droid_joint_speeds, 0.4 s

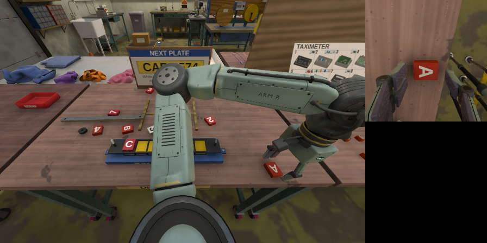R joints -10 110 70 123 -118 -95 -36, 421 -304 42, 0 1 -100, -99 -13 0, 64. Torso joints 549. Base. Head 0 45. Camera 237 0 421, 71 0 -71, 0 -100 0

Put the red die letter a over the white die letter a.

[0.00, -0.03, 0.05, 0.04, 0.05, 0.03, -0.01, 0.71, 0.000, 0.000, 0.000, 0.000, 0.00, 0.00]
